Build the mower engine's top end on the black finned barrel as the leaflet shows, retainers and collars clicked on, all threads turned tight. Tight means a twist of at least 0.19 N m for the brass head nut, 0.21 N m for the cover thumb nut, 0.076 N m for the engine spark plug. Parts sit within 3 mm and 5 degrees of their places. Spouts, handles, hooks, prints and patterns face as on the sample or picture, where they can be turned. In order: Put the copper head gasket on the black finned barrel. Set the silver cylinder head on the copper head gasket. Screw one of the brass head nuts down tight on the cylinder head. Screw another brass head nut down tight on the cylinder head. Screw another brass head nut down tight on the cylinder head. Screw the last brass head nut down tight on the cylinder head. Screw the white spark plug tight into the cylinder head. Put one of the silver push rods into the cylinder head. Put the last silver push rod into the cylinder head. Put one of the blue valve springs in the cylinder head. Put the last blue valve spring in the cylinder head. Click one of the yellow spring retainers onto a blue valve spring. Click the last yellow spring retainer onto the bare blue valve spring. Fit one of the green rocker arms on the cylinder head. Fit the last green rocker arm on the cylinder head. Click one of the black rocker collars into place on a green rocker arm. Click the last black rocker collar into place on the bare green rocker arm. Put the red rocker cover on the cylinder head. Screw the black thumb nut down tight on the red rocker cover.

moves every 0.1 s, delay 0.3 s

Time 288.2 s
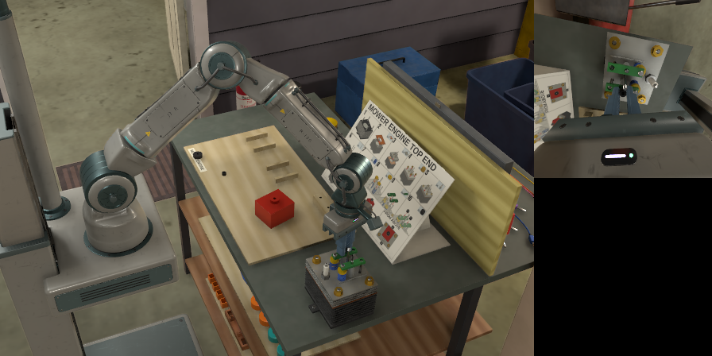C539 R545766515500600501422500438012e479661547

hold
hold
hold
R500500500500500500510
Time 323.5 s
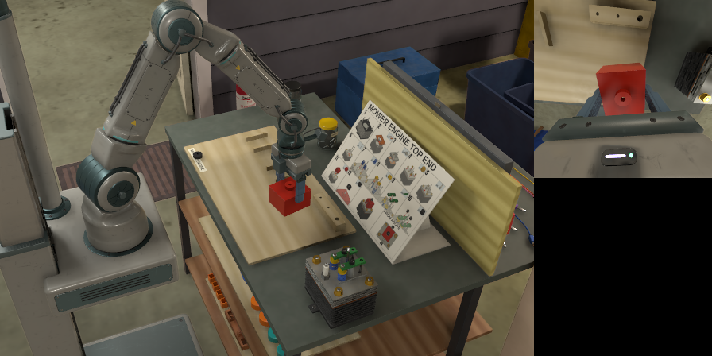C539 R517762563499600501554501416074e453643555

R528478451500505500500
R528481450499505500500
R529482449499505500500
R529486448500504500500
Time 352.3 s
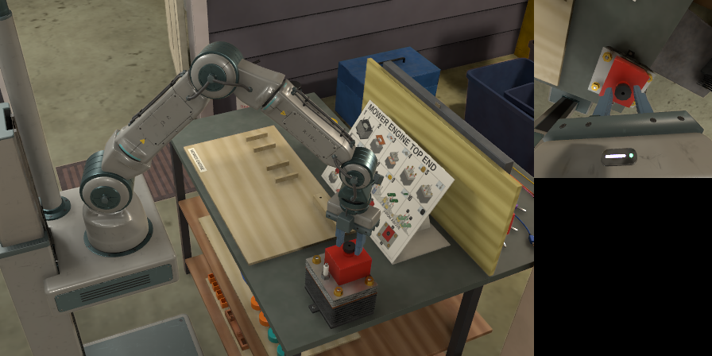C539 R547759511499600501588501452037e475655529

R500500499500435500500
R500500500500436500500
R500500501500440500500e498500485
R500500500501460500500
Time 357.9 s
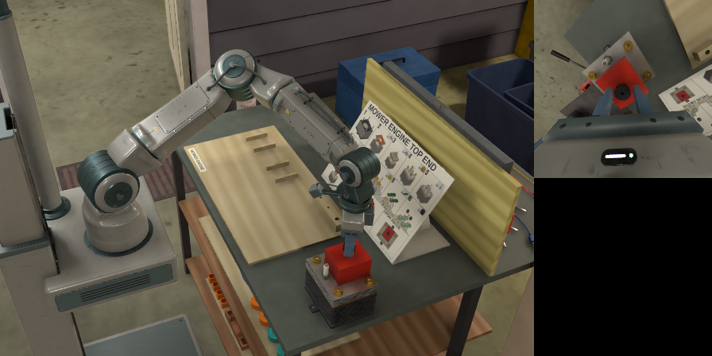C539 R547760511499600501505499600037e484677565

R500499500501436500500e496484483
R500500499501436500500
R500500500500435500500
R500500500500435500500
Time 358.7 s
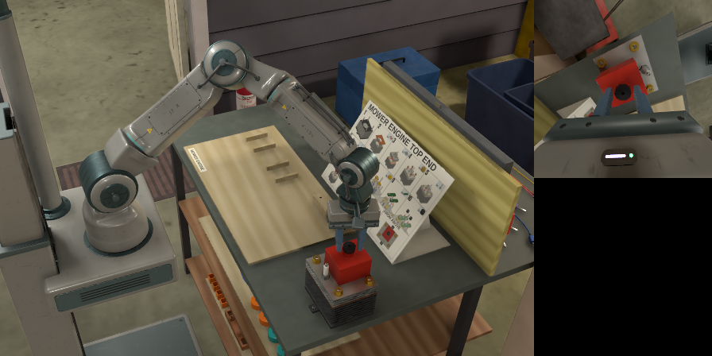C539 R547760511500600501402500483037e480663552

R500500500501436500500
R500500499500436500500e496493482
R500500500500435500500
R500500500500435500500
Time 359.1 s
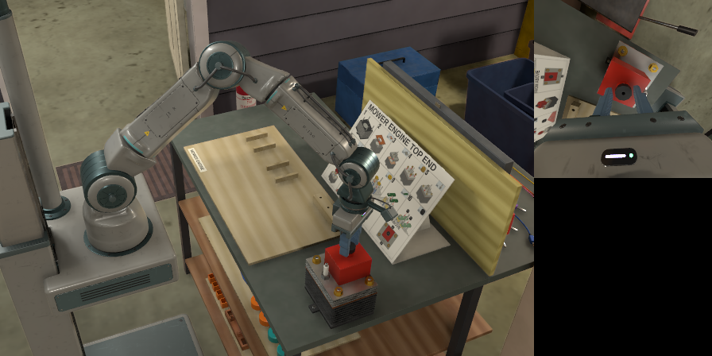C539 R547760511499600501452500412037e478659544

R500500499501435500500
R500500500500435500500
R500500500500436500500e497496483
R500500500500436500500
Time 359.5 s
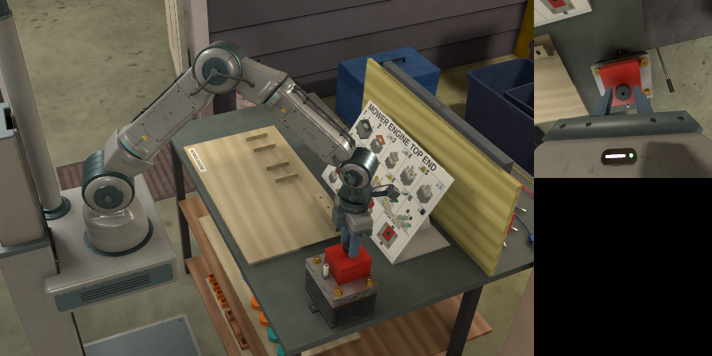C539 R547760511499600501539501408037e477656536

R500500501500436500500
R500500500500435500500
R499500500501435500500
R500500500501435500500
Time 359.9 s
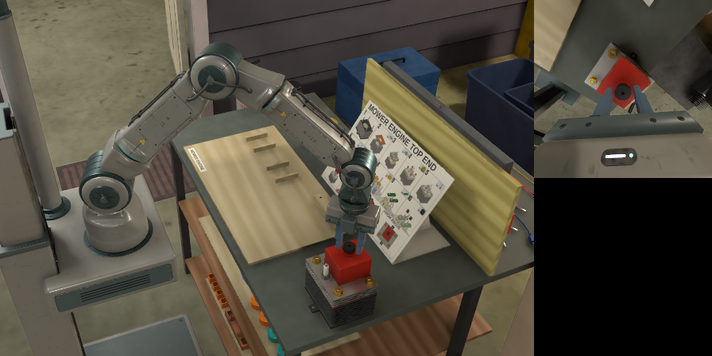C539 R547760511499600501596501473037e475654528

R500500500500436500500e498500484
R500500500500440500500
R500500500500460500500
R500500499
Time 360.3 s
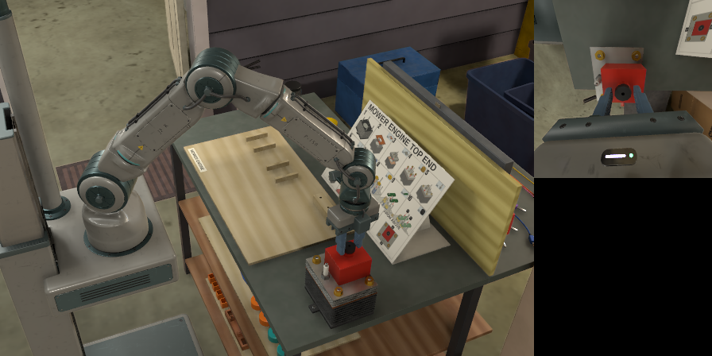C539 R547760511499600501581500558037e474654520

R500500500500497500500
hold
hold
R500500500500500500463
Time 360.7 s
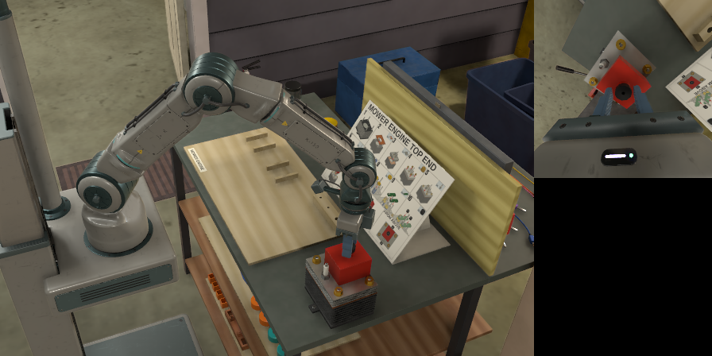C539 R547759510499600501536500593037e474654515

hold
hold
hold
R500500500500514500500
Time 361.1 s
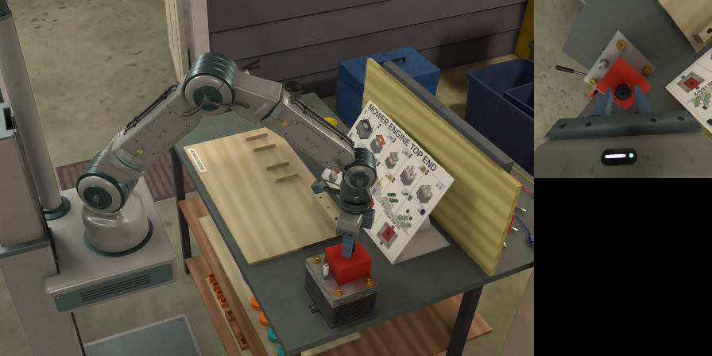C539 R547760511499600501536500593029e474654515

R500500500500538500500
R500500500500557500500
R500500500500563500500
R500500500500564500500e503500522
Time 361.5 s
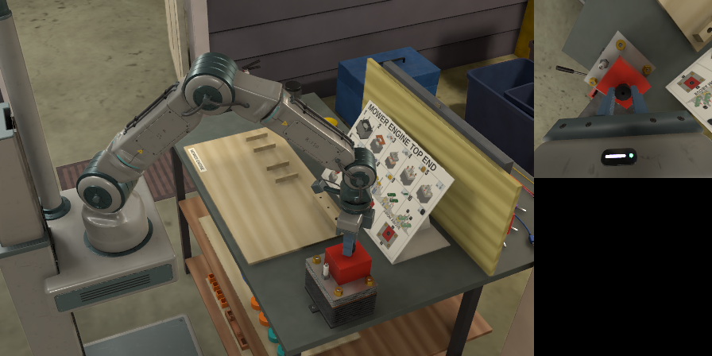C539 R547760511499600501541500591028e474654516

R500500500500565500500
R500500500499565500500
R500500500499565500500
R500500500499564500500
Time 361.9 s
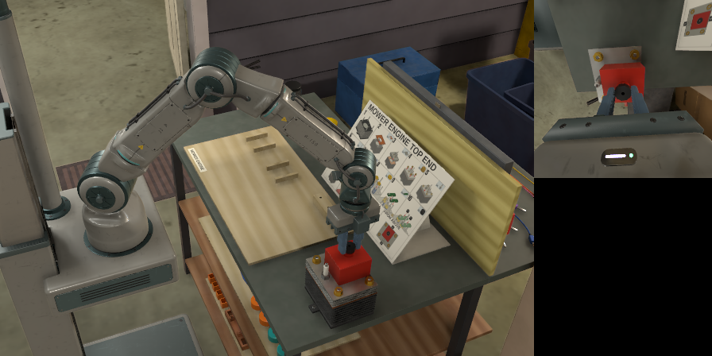C539 R547760511499600501598501521028e475654525

R500500500500564500500
R500500500500565500500
R500500500500565500500
R500500500500565501500e504508523
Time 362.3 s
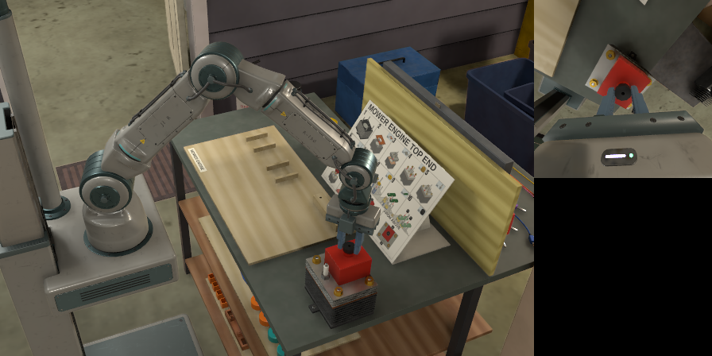C539 R547760511499600501577501437028e476655532

R500500500499565501500
R500499500499565501500
R500499500499564500500
R500499500499564500500
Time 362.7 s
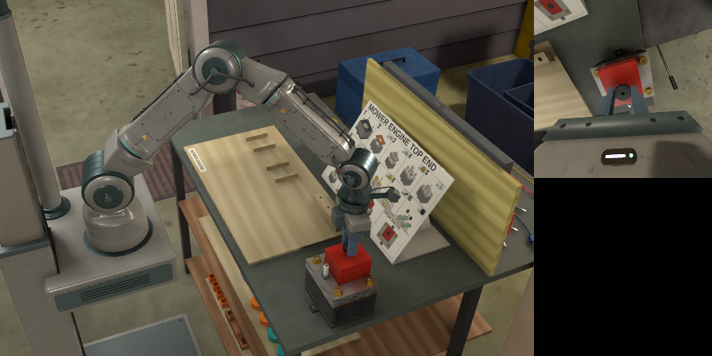C539 R547760511500600501510501400028e477657538

R500499500499565500500
R500499500499565500500e505513523
R500499500499565500500
R500499500499565500500
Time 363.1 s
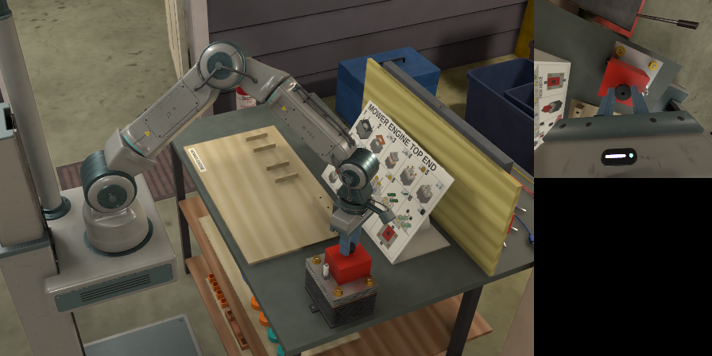C539 R547760511499600501429500430028e479660546

R500499500499565500500
R499499500499564500500e505517519
R499499500500564500500
R499499500500565500500
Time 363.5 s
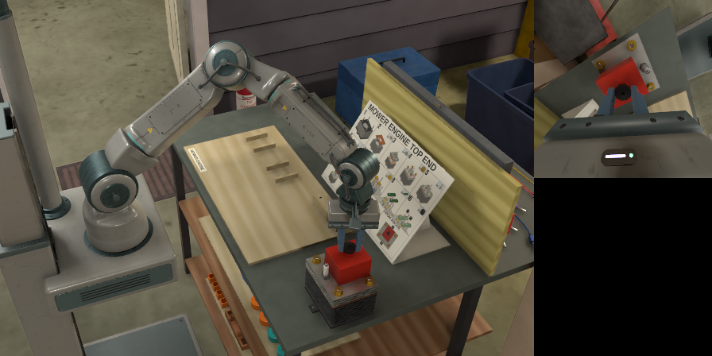C539 R547760511500600501403499524028e481667556

R499499500499565500500
R499499501499565500500e506519517
R499499501499565500500
R499499501499551501500
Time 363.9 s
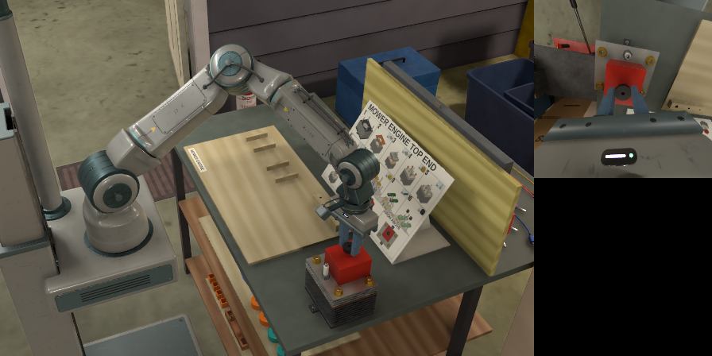C539 R547760511500600501448499585028e483672561

R499499501500527500500
R499499501500508500500
hold
hold
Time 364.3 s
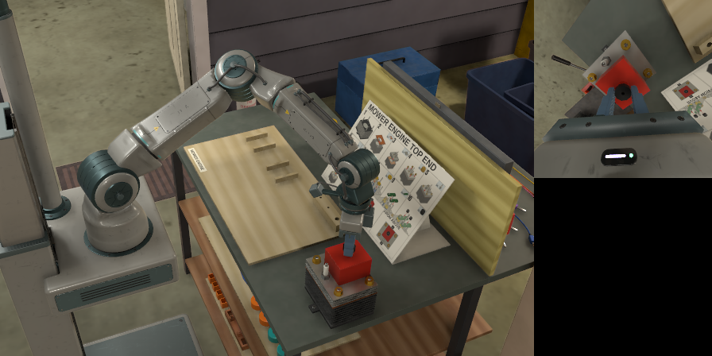C539 R547760510500600501529499596028e485679567

R499499501500500500510
R499499501500500500509
hold
hold
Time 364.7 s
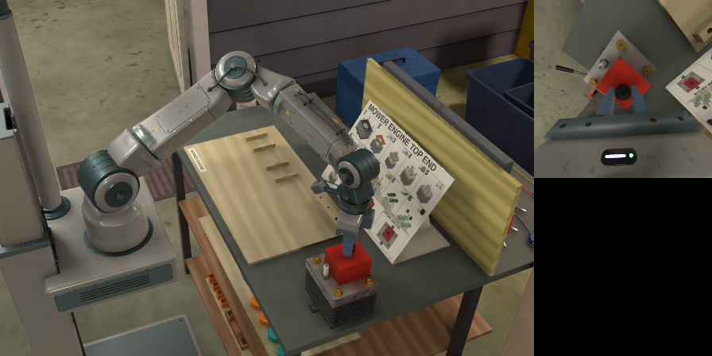C539 R547760510500600501537499593028e485679567

R500501499500486501500
R500500499500463501500e498493494
R500500499500444500500
R500500500500437500500
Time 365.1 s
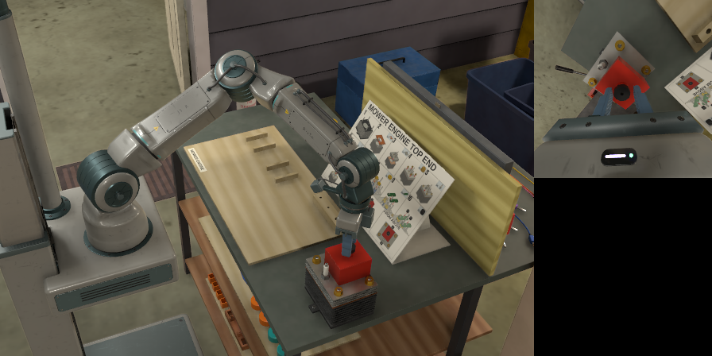C539 R547760511500600501536499593037e485679567

R500500500501436500500e495483486
R500500500501436500500
R500500500500436500500
R500499500500436500500
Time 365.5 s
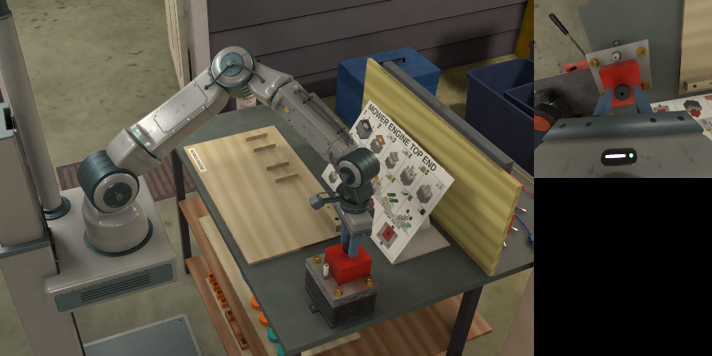C539 R547760511499600501462499593037e483674563

R500499500500436500500
R500500499501436500500e496487482
R500500500501436500500
R500500500500436500500
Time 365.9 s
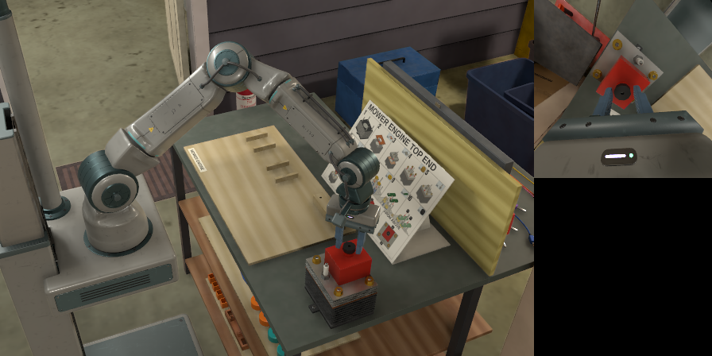C539 R547760511499600501404499529037e481668557

R500500500500436500500
R499500500500436500500
R500500500500436500500
R500500500500437500500e497493483
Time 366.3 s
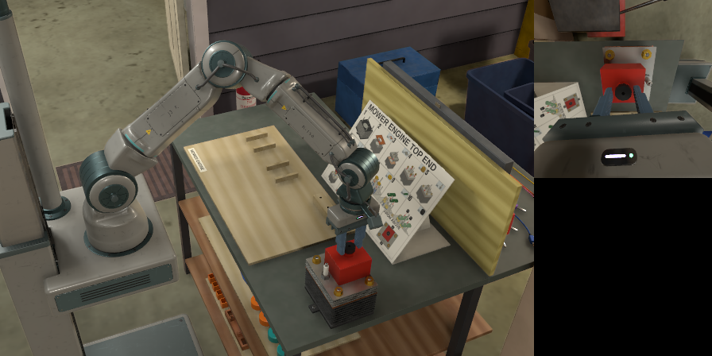C539 R547760511500600501417500444037e480662549

R500500500500437501500
R500500500500436501500
R500500499500436500500
R500500499501436500500
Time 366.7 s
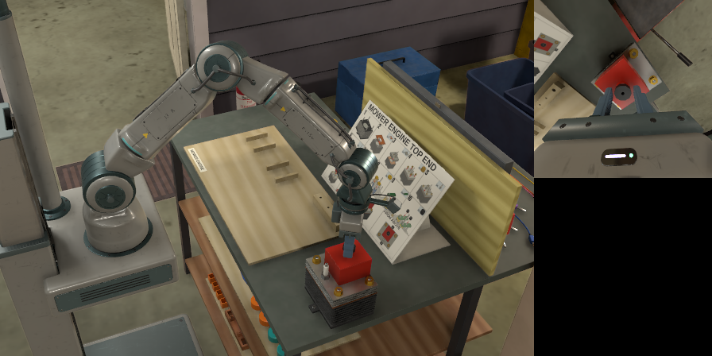C539 R547760511500600501490501400037e478658541

R500500501501436500500
R500500500500436500500e497496483
R500500500500436500500
R500500500500437500500
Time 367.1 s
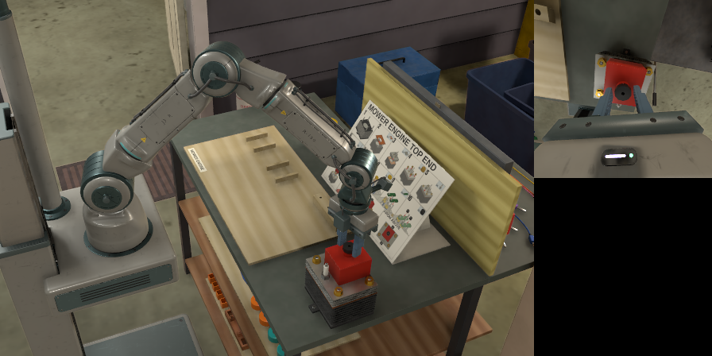C539 R547760511499600501579501438037e476655531

R500500500501437500500
R500500500501436500500
R500500500500449500500
R500500500500473500500
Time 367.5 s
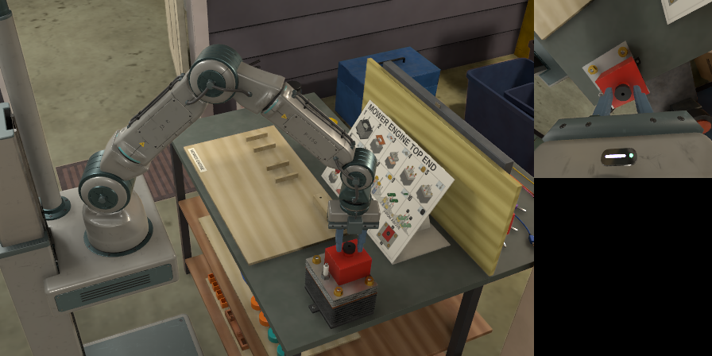C539 R547760511499600500599501510037e475654526

hold
hold
hold
R500500500500500500463
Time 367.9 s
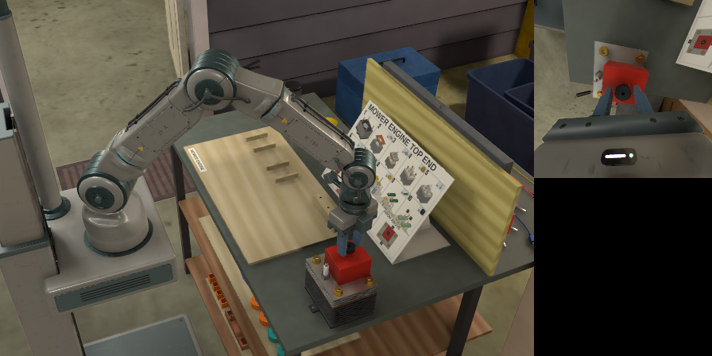C539 R547760511499600501578500563037e474654520

hold
hold
hold
R500500500500504500500
R500500500500524500500e501500510
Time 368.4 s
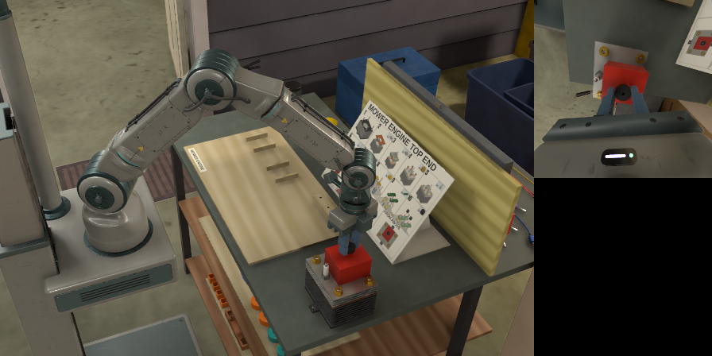C539 R547760511499600501578500563029e474654519

R500500500500546500500
R500500500500559500500
R500500500500561500500
R500500500499561500500
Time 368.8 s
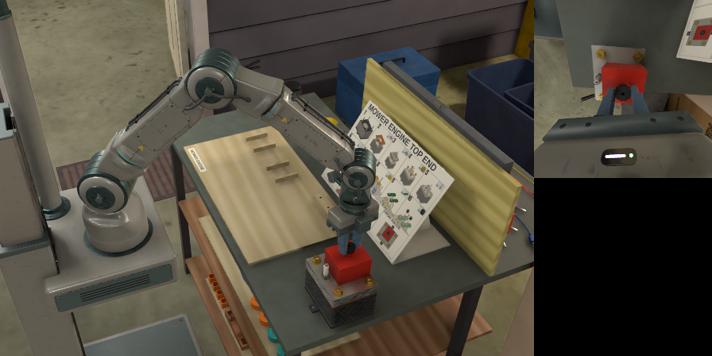C539 R547760511499600501589501546028e475654521

R500500500499561500500
R500500500499561500500e503504522
R500500500499562500500
R500500500499562500500
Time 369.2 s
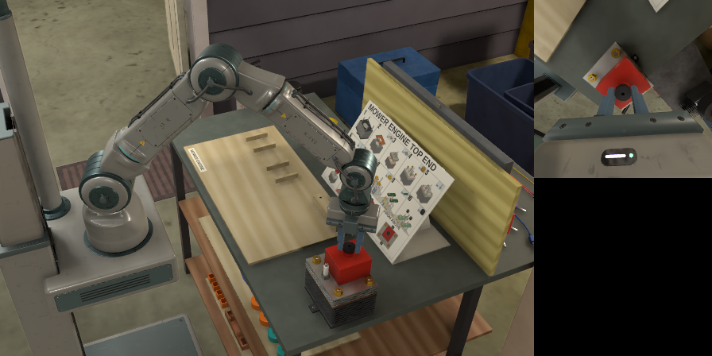C539 R547760511499600501593501464028e476655528

R500500500499561500500
R500499500499561500500
R500499500499562500500
R500499500499562500500e505509522
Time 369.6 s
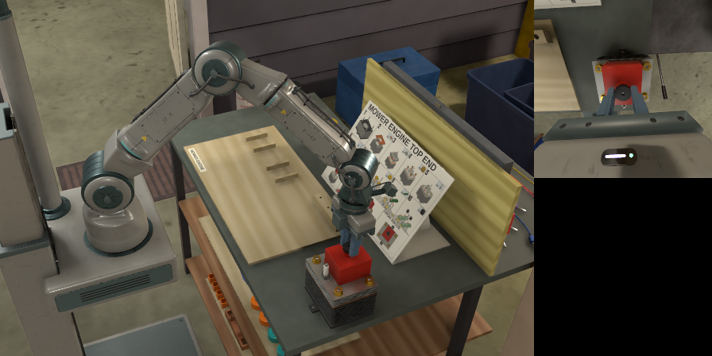C539 R547760511499600501524501403028e477657537

R500499500500562500500
R500499500500563500500
R499500500500564500500
R499500501499563500500e505513522
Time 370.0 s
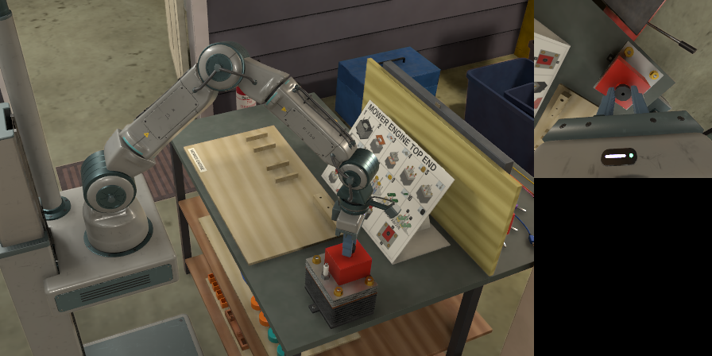C539 R547760511499600501453500412029e478659543

R500500501499558500500
R500500500500540500500
R500500499500518500500
hold
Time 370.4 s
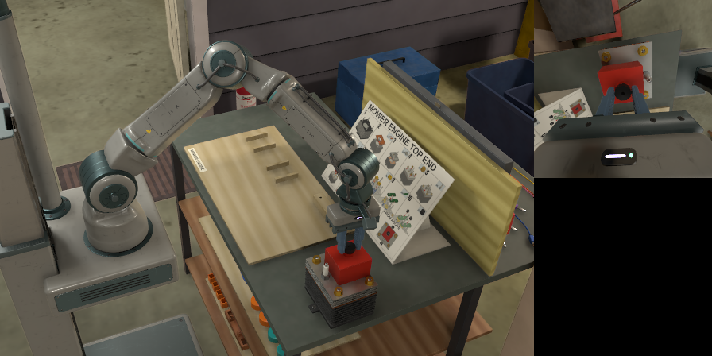C539 R547760511499600501403500477030e480663551

hold
R500500500500501500512
hold
hold
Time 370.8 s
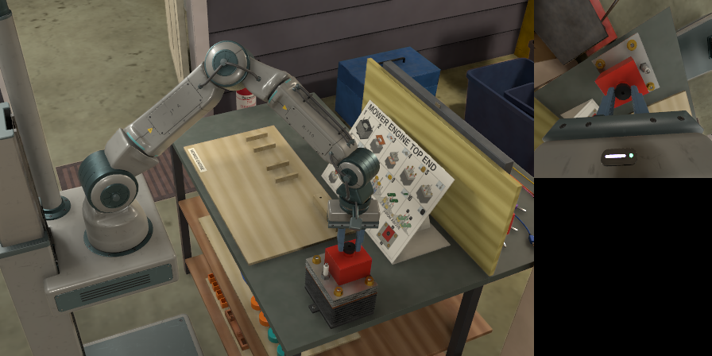C539 R547760511499600501400499501028e481665554

hold
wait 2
R500497500
R499492500500499500500
R497483500500493500500
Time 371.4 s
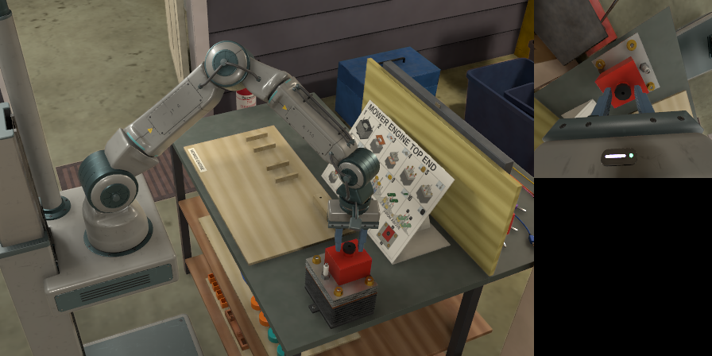C539 R547760511499600501400499502040e481665554

R495475500500485500500
R489472501500473500500
R483474502500464500540
R478478503500460500500
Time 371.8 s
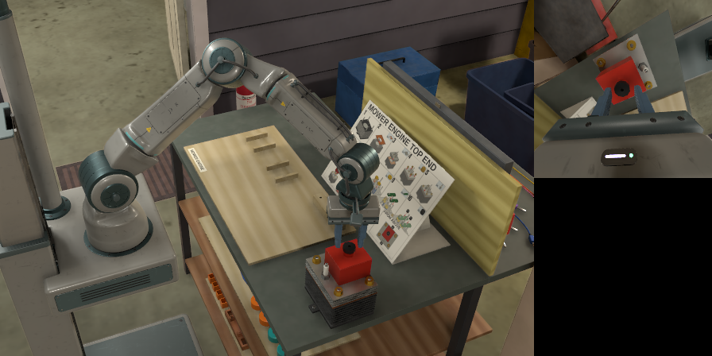C539 R547756511499600501400499496040e479663553

R476482503500460501500e474476492
R474486503500464501500e474478493
R474490504500470501500
R480495503500482500500
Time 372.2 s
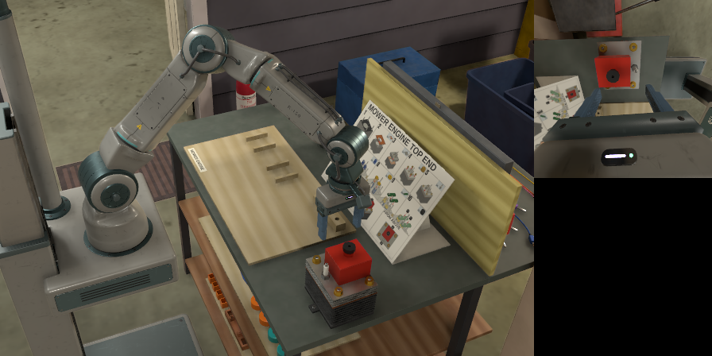C539 R540746512500600501414500449080e470653550

R488499502
R495501501
hold
hold
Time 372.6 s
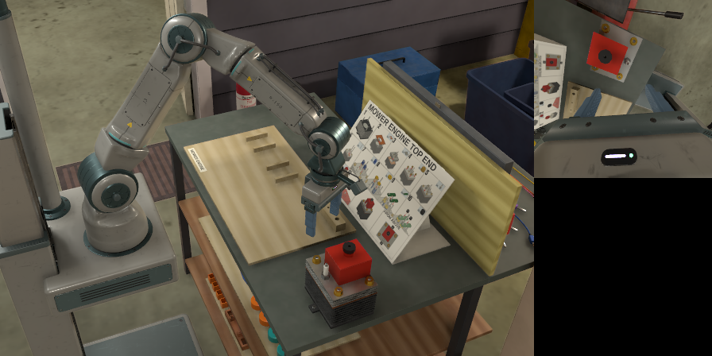C539 R530742513500600500437500422080e461645547

hold
hold
hold
hold
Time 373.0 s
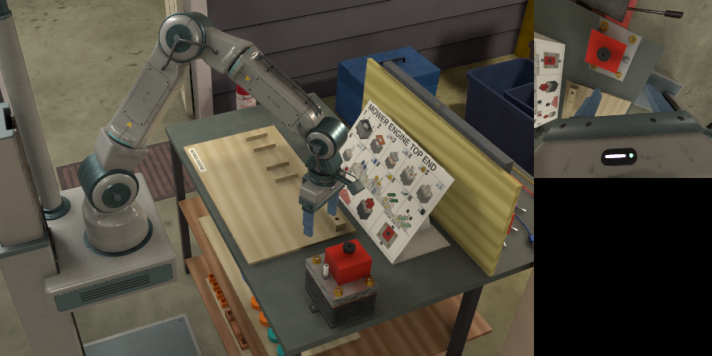C539 R530743513499600500437500423080e460645547

hold
hold
hold
hold
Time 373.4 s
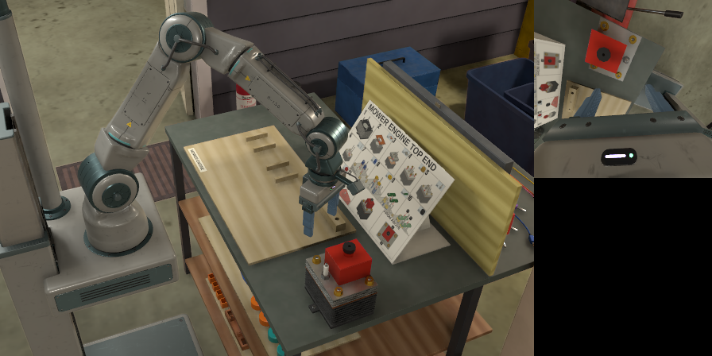C539 R530743513499600500436500423080e460645547

hold
hold
hold
hold
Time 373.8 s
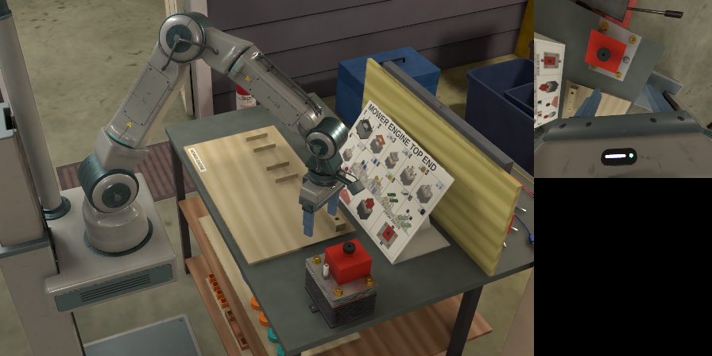C539 R530743513499600500436500423080e460645547

done
